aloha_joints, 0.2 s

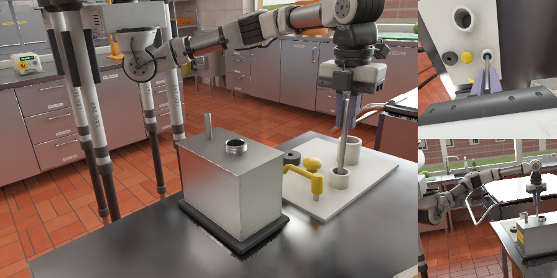R joints -53 103 87 69 79 97 65, 832 187 1083, 0 1 -100, 99 15 0, 12. Torso joints 688. Camera 1186 -376 1330, -77 49 -40, 56 83 -7
[-0.918, 1.804, 1.523, 1.196, 1.377, 1.699, 1.126, 0.11, 0.688]

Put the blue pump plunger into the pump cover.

[-0.909, 1.833, 1.506, 1.169, 1.361, 1.728, 1.138, 0.00, 0.688]
